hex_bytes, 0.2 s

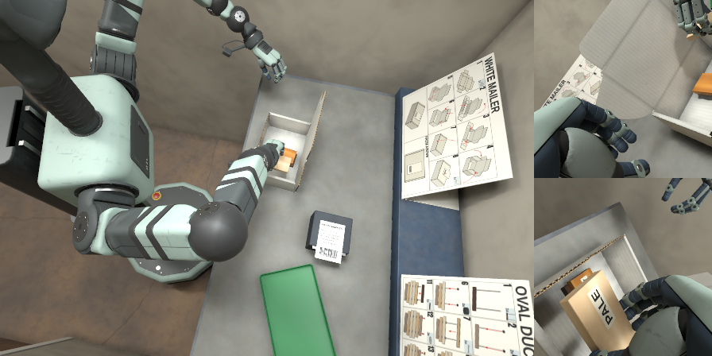R 60 812 396, 20 98 -5, 24 0 97, 46, tips 13 11 104, 18 69 105, 3 69 105, -10 65 101. L 59 759 670, 26 95 -17, -77 31 55, 19, tips 13 -24 105, 18 -55 105, 4 -55 105, -10 -56 102. Base. Camera 1744, 5 92 38, 100 -5 0

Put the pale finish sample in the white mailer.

7DDA0386A8218078369E7800800800800800800800800800800800800800800800800800800C27800800800800800800800800800800800800800800800
